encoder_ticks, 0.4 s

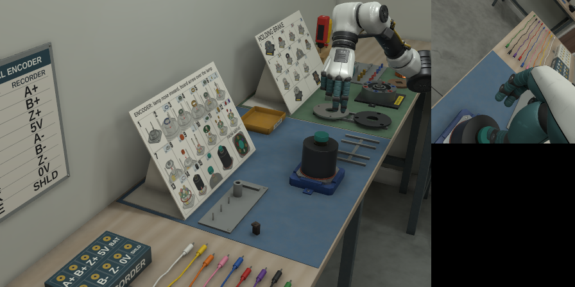R joints 22 39 119 72 -100 -26, 435 -264 243, 0 0 -100, 51 86 0, 39, tips 15 20 124, 24 73 126, 6 74 125, -10 40 65, -22 39 59. Torso joints 453. Base. Camera 1015 934 797, -18 -87 -46, -98 20 0
2294,2487,3407,2871,907,1756,39,15,20,124,24,73,126,6,74,125,-10,40,65,-22,39,59,453,0,0,2048

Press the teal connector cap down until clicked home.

2305,2507,3458,2906,895,1818,40,15,19,124,24,74,126,6,74,126,-10,41,66,-22,39,59,453,0,0,2048
